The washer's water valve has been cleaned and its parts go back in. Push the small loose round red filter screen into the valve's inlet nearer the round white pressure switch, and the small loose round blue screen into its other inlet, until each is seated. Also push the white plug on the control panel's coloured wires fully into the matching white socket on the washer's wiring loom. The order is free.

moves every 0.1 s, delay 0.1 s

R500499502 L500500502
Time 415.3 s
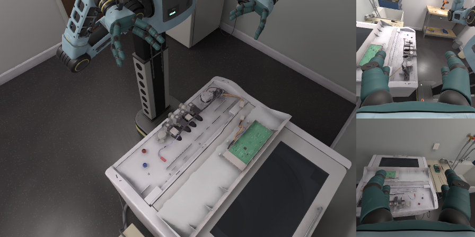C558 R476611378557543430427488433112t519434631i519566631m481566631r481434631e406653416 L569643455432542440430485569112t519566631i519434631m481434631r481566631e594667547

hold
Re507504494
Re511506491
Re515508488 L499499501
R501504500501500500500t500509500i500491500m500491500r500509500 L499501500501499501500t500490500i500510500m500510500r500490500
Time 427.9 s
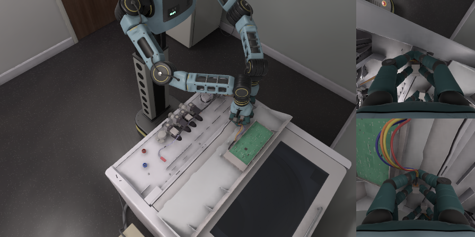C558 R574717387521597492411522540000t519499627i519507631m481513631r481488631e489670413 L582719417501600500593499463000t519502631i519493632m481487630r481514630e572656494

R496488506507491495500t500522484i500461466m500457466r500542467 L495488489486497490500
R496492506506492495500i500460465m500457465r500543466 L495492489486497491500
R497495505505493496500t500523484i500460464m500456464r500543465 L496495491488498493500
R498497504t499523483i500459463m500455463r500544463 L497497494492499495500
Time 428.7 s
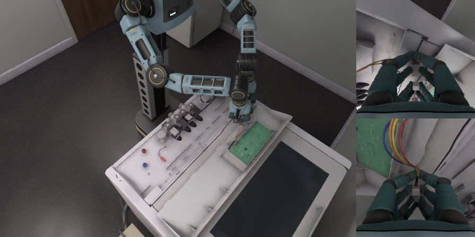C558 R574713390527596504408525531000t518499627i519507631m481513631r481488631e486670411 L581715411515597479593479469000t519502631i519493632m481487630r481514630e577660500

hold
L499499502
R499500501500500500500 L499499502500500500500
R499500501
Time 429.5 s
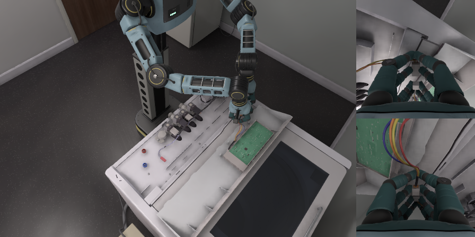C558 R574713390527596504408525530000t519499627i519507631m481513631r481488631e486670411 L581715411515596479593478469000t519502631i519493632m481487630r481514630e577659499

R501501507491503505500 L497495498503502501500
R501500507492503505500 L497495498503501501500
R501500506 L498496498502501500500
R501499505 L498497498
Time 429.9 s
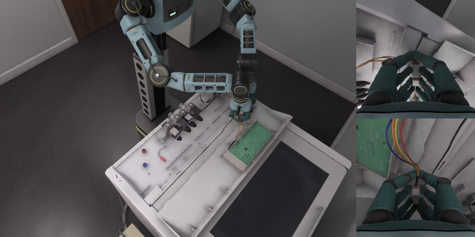C558 R574713391523597496408523531000t519499627i519507631m481513631r481488631e487670412 L580713410514597481592480467000t519502631i519493632m481487630r481514630e575658497

R500500505 L498498498
R500499505 L498498498
R500500506 L497498498
R501499507 L497498497
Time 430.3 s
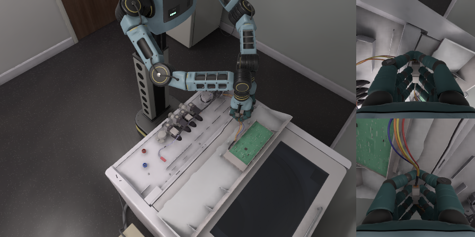C558 R574713392521598493408522531000t519499627i519507630m481513631r481488631e488670412 L580713409514597483592481466000t519502631i519493632m481487630r481514630e574657495

R502500508 L497498496
R502500509 L496498496
L496498496r500457465
hold
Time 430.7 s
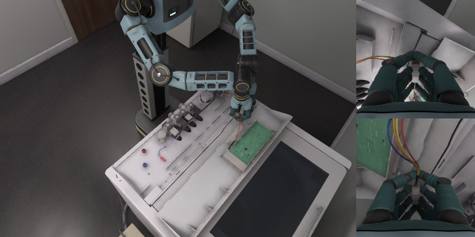C558 R574714392521598493408522532000t519499627i519507630m481513631r481488631e488670412 L580713408514598483592481466000t519502631i519493632m481487630r481514630e573656495

hold
hold
R501498506 L497498499
R500498504 L498499501
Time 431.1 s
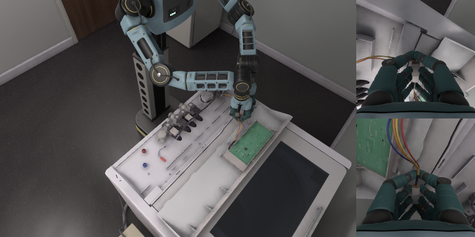C558 R574714392521598493408522532000t519499627i519507630m481513631r481488631e488670412 L580713408514598483592481466000t519502631i519493632m481487630r481514630e573656495

R499498502 L499499503
R499498501 L499499504
R499498500 L499499504
hold
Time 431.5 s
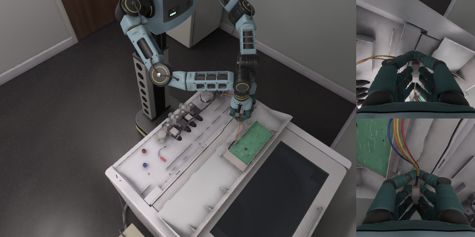C558 R574713392521598494408522531000t519499627i519507630m481513631r481488631e488670412 L580713409514597482592480466000t519502631i519493632m481487630r481514630e574657496

hold
hold
R498503501e501503504 L499504502
R498507501 L498508502
R497510502 L497510502
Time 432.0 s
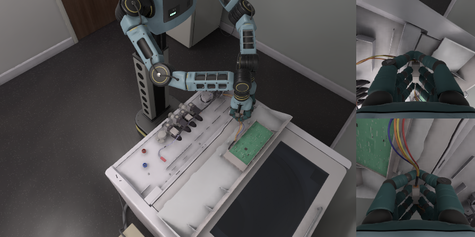C558 R574714392521598494407522531000t519499627i519507631m481513631r481488631e488670412 L580713409514597482592480466000t519502631i519493632m481487630r481514630e574657496

R498510502i500459462m500455462r500545462 L497509502t500468475m500543465
R498507502t499515490i500467474m500463474r500536474 L498506502t500478484i500536470m500535476r500465477
Rt499497500i500490493m500485493r500514493 L498503501t500500496i500511491m500513494r500486494
Rt500484504i500509500m500504500r500496500 Lt500516500i500489498m500495500r500504500
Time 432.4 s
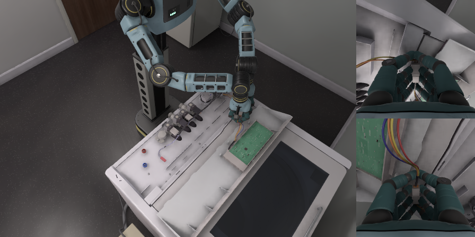C558 R574717392521598494408522531000t519498627i519507630m481513631r481488631e487672413 L579716409514597482592480466000t519503631i519493632m481487630r481514630e573658495

Rt500484504i500512501m500507500r500493500 Lt500517501i500485500m500492501r500507501
Rt500486503i500515503m500507500r500494500 L499499502i500482501m500492501r500507501
Rt500494501i500508501r500495500 Li500485501r500505501
Rm500501500r500498500 Li500495500m500498500r500501500
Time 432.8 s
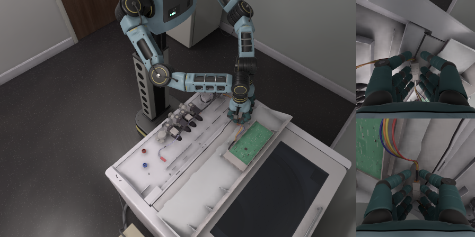C558 R574717392521598494408522531017t519483631i519516631m481518631r481482631e487672413 L579717409514597482592481466020t519519631i519482630m481481631r481520631e573658495

R500498501i500501500r500500501 L500498502i500501501
R500492501r500501500 L500493502m500501500r500499500
R499484502 L500485502
R498472502 L500474503i500501500
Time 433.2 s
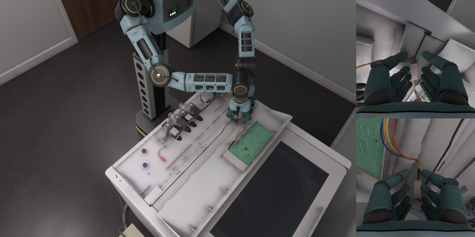C558 R574717392521598494408522531022t519481631i519519631m481520631r481480631e488672413 L579716409514597482592481466026t519520631i519478631m481479631r481521631e573658495

R496462502 L501465506
R493455501 L502459511
R491452500 L505458516
R491457501 L505462518
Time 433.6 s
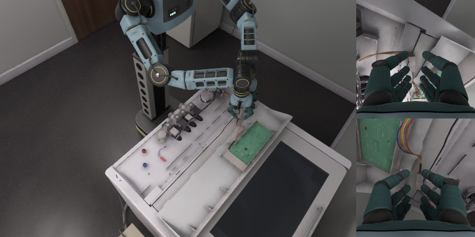C558 R573706392521597493408522531022t519481631i519519631m481519631r481481631e487669411 L579707410514597482592480466025t519520631i519479631m481479631r481521631e576655497

R492465501 L505470517
R494478501 L504480512
hold
hold
